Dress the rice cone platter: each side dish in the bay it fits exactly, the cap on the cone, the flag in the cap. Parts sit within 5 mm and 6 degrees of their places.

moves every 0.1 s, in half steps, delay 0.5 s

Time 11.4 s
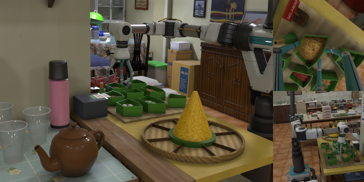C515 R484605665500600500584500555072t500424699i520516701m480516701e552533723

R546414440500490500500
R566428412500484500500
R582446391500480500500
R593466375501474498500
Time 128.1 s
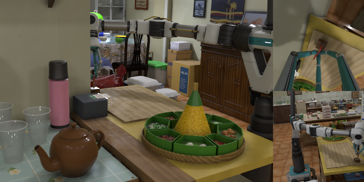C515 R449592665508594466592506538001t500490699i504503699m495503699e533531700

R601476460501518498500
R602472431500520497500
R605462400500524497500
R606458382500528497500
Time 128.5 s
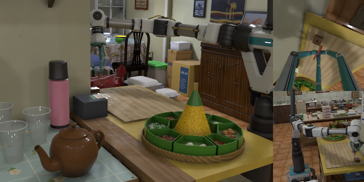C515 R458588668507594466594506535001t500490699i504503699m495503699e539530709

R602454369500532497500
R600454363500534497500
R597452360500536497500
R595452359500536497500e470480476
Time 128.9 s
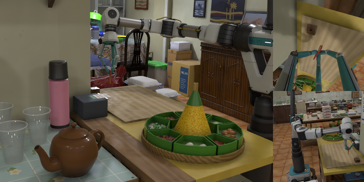C515 R473585662503594466597506525001t500490699i504503699m495503699e550532722

R592452357500538497500e460472463
R590452355500538497500e450464449
R589452354501538496500e443458436
R587454353501540496500e439452421
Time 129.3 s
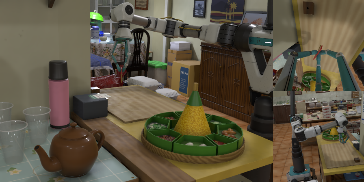C515 R488578641498594467600505508001t500490699i504503699m495503699e553532724

R585452352500540497500e437442407
R585452352500540497500
R584452354500540497500
R584452354500540497500
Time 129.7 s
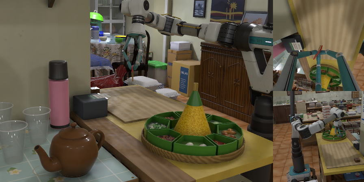C515 R502571619492594468599504488001t500490699i504503699m495503699e548528719

R583452352500538497500
R584452351498538499500e467420345
R584452351498536499500
R584452351498536499500
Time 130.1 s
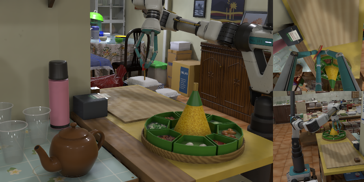C515 R514564596487595471594503467001t500490699i504503699m495503699e537519704

R584452354498534499500
R583454352497532498500
R581456358498528499500e531440342
R576458365498526499500
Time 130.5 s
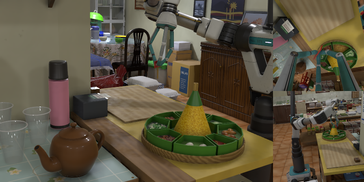C515 R526557573482595475585502448001t500490699i504503699m495503699e529507680

R568466379498522499500
R560472393498518499500
R551482413498514499500
R542490429497510500500
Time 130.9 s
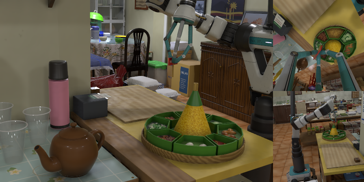C515 R539550550479595478574501433001t500490699i504503699m495503699e529495653

R531498451
R522504466497504500500
hold
R506504492
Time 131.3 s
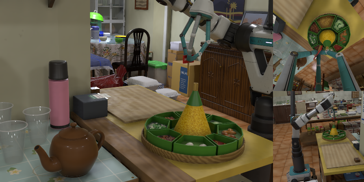C515 R550544530477595481565501424001t500490699i504503699m495503699e537486626

hold
hold
hold
hold
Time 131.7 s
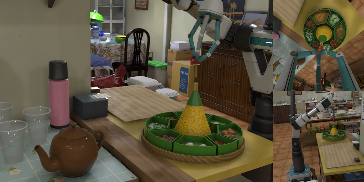C515 R553545523476595481563500422001t500490699i504503699m495503699e540485620

hold
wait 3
R501502498503500502500
R502506497508500503500
R504510495511500505500
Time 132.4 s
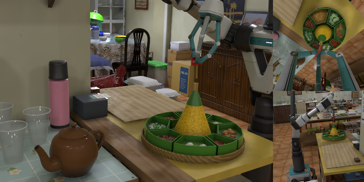C515 R553545523477595481563499422001t500490699i504503699m495503699e540486619

R503512492514500505500
R502510494
R502508497
R504508498
R503510500
R504512498
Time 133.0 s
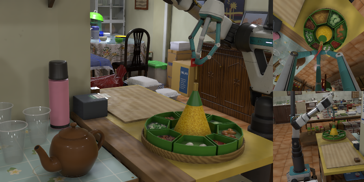C515 R553546522475596484563503422001t500490699i504503699m495503699e541486617

R503514500
R503514500
R503498500
Rm510494496
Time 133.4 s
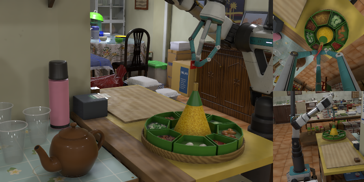C515 R553548522474596488562507422001t500490699i504503699m495503699e542486615

hold
hold
hold
hold
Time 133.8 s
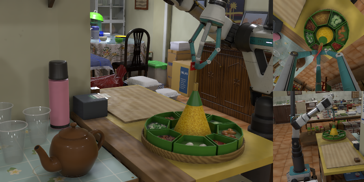C515 R553550522474596487562507422001t500490699i504503699m496503699e542486614

hold
R506494499
R504492501
R504492501497500500500
R504496501494500501500
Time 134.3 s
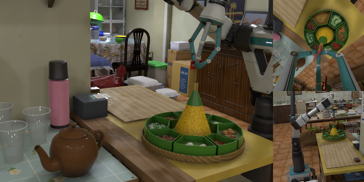C515 R553549522474596487562507422001t500490699i504503699m495503699e542486614

R504500501
R504504501
R503508500
R503510500
R503512500
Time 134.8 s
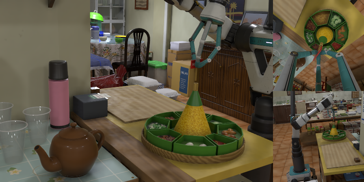C515 R553548522474596487562506422001t500490699i504503699m495503699e542486615

R503512500
R503514500
R503498500
hold
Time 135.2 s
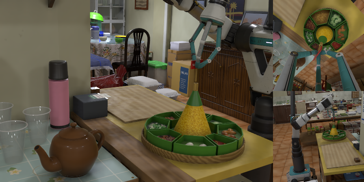C515 R554549522474595485562505422001t500490699i504503699m495503699e541486616

hold
hold
hold
hold
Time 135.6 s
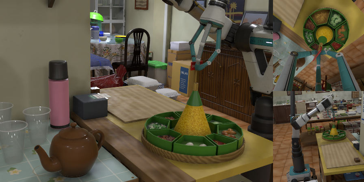C515 R554551522474595485562505422000t500490699i504503699m496503699e541487616

hold
R503494500
R503492500
R506492499500498503500
R508496499500498507500
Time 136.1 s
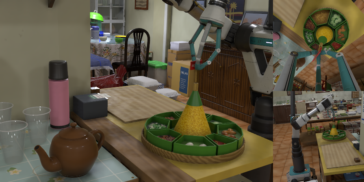C515 R553550522474595485562505422000t500490699i504503699m496503699e541487616

R510500497
R507504498499498504500
R504508498
R503510500
R503512500
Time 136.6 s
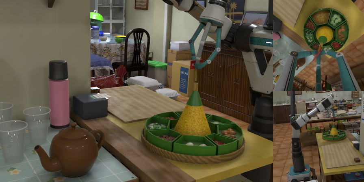C515 R553550522473595485563505422000t500490699i504503699m496503699e541486616

R503512500
R503514500
R503514500
R503514500
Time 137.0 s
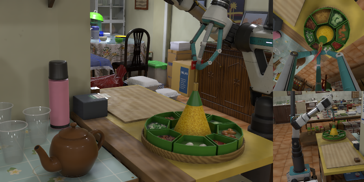C515 R554550522471594484563507423000t500490699i504503699m496503699e542486615

R503514500
R503514500
R503512500
R503508500
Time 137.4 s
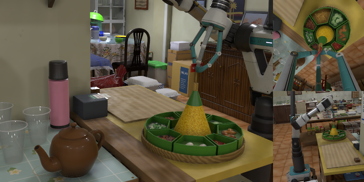C515 R554553522471594484563507423000t500490699i504503699m496503699e541487615

hold
hold
hold
Rt500506498i493495497m508495497
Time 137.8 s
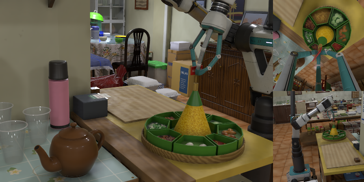C515 R554555522471595484563507423000t500490699i504503699m496503699e541488615

Rt500502499i498498499m503498499
Rt500499500i501500500m499500500
Rt500499500i501501500m499501500
Rt500498500i502501500m497501500
Rt500498500i502501500m497501500
Rt500494500i507503500m493503500
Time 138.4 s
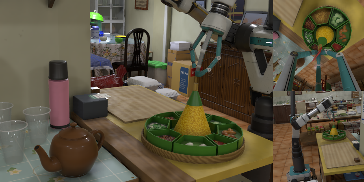C515 R554556522471595484563507423001t500490699i504503699m496503699e540488615

Rt500490500i511506500m489506500
Rt500493500
Rt500497500i506503500
R504494501
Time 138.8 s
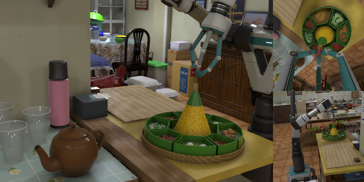C515 R554556522471595484563507423004t500488699i506504699m494504700e540488615

R510480503
R515460506
R523440512
R529430518
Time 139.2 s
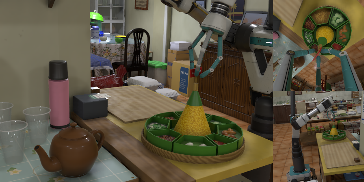C515 R554556522471595484563507423027t500479699i516510699m483510699e540488615

R537434537
R542446555
R545464570
R545478575
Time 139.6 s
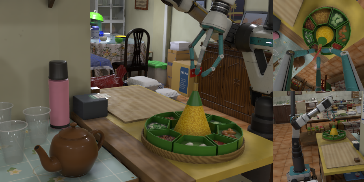C515 R555554522471594484563507423028t500479699i517510699m482510699e541487615

R538488567
R531494552
R521496532
hold
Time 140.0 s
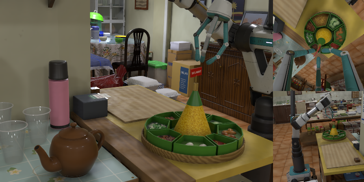C515 R559544527471594484563506423028t500479699i517510699m482510699e543482619

hold
hold
hold
hold
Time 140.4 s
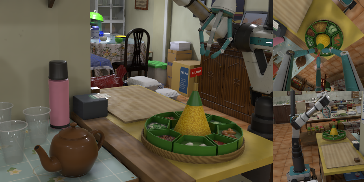C515 R565541538471594484564506423028t500479699i517510699m482510699e542480626

hold
hold
hold
hold
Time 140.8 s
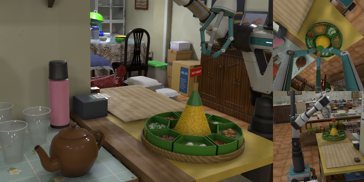C515 R566541540471594484563507423028t500479699i517510699m482510699e542479627

hold
hold
hold
hold
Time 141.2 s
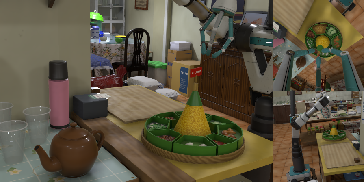C515 R566541540471595484563507423028t500479699i517510699m482510699e542479627

hold
